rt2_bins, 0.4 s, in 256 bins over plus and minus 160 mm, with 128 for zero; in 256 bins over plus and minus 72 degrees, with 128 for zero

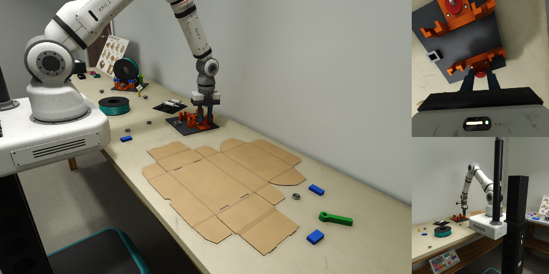R 569 -62 865, 0 0 -100, 93 -36 0, 28. Base. Camera -55 -822 1294, 57 68 -46, 78 -62 5

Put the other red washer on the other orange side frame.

0 128 128 121 128 128 128 254 128 128 128
